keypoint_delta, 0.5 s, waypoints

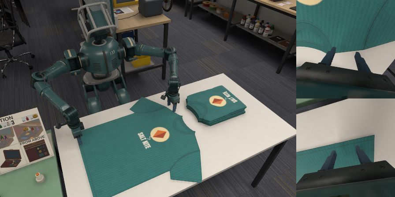R -417 1025 809, 0 100 1, -43 -1 90, 60. L 153 1024 1076, 0 100 0, -42 0 91, 60. Base. Camera 1084, 0 66 75, 100 1 0

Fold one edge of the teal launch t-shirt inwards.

R497544506500499498500500498 L498542505498500499499500500 B500500500
